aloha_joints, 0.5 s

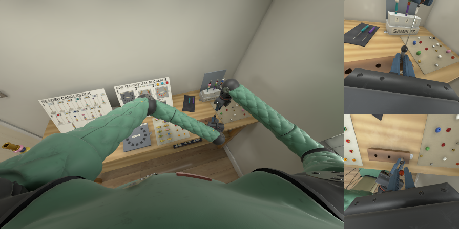R joints 19 51 -30 118 54 -101 9, 616 -355 189, 0 0 -100, 53 -85 0, 15. L joints 60 -9 -120 85 -10 -88 -65, 604 -355 73, 92 -20 -33, -21 -98 0, 10. Torso joints 900. Base. Camera 133 -10 847, 56 -2 -83, -4 -100 0
[1.047, -0.159, -2.098, 1.481, -0.180, -1.534, -1.135, 0.09, 0.331, 0.891, -0.527, 2.057, 0.949, -1.769, 0.158, 0.14, 0.900, 0.000, 0.000, 0.000]

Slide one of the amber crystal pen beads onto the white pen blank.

[1.045, -0.158, -2.096, 1.481, -0.172, -1.528, -1.137, 0.00, 0.316, 0.893, -0.531, 2.050, 0.938, -1.750, 0.152, 0.10, 0.899, 0.000, 0.000, 0.000]
